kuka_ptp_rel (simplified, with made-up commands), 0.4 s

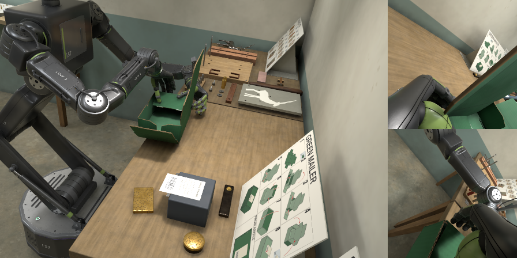R joints 63 15 -68 102 62 -71 -19, 432 86 895, 25 -3 -97, -2 100 -3, 74, tips 15 2 125, 21 91 126, 4 92 125, -12 92 122, -28 93 108. L joints 32 24 -23 76 96 -55 22, 564 77 887, -20 -96 -22, -97 17 15, 53, tips 27 15 122, 21 -54 126, 5 -53 126, -12 -76 122, -27 -89 109. Torso joints 382. Base. Camera 777 -1059 1507, -14 83 -54, 97 23 10

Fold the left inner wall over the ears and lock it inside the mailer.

R: PTP_REL {A1 -1.54, A2 0.15, A3 -0.86, A4 -1.23, A5 -1.09, A6 1.77, A7 -1.31}
R: GRIP(73.5)
L: PTP_REL {A1 0.03, A2 -0.02, A3 0.00, A4 -0.08, A5 0.01, A6 -0.02, A7 -0.04}
L: GRIP(49.5)
